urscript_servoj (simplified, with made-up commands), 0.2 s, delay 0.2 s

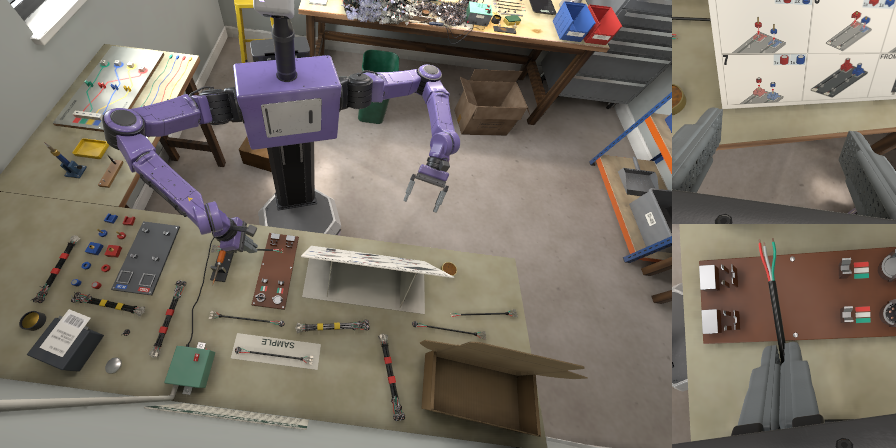R joints 126 54 47 104 105 67 -63, 517 -206 126, 8 37 -92, 98 -21 0, 5. L joints 106 105 75 121 95 51 -41, 492 371 179, 65 -46 -60, -58 -82 0, 94. Torso joints 744. Base. Camera 964 -84 1057, -45 15 -88, 22 97 6
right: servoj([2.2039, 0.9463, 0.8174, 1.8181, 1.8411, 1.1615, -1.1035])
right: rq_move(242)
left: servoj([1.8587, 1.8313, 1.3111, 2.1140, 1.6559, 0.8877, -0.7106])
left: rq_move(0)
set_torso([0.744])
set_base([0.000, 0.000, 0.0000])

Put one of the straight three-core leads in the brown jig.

right: servoj([2.2530, 0.9364, 0.7860, 1.8806, 1.7628, 1.0603, -0.6949])
right: rq_move(255)
